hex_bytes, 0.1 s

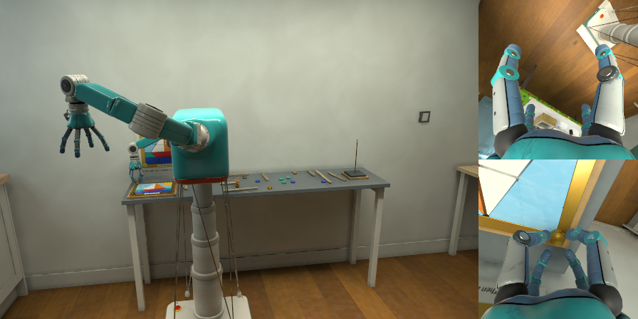R -687 687 2104, 0 100 1, -93 -1 38, 35, tips 0 -24 123, 24 0 123, 0 24 123, -24 0 123. L -532 253 1118, 0 100 0, -12 0 99, 126, tips 0 73 123, 73 0 123, 0 -73 123, -73 0 123. Base. Camera 738, -1 26 97, 100 2 0

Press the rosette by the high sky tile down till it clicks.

800800800800800800D9D80084D8007B88008008007B28008478007FF800800800800800800000800800800800800800800800800800800800800800800
